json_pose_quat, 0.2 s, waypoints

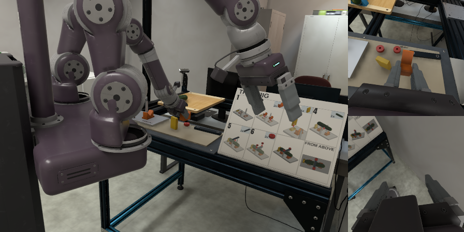R 338 -376 325, 39 -26 -88, -24 -96 17, 94. L 581 234 107, 71 25 -65, 32 -95 -1, 27. Base. Camera -165 -671 477, 58 76 -31, 80 -60 4
{"right": {"position": [0.338, -0.376, 0.325], "rotation": [0.112, 0.966, -0.100, 0.213], "gripper": 0.094}, "left": {"position": [0.581, 0.234, 0.107], "rotation": [0.074, -0.898, -0.146, -0.409], "gripper": 0.027}, "base": [0.000, 0.000, 0.000]}

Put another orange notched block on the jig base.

{"left": {"position": [0.565, 0.264, 0.143], "rotation": [0.066, -0.916, -0.144, -0.369], "gripper": 0.000}}
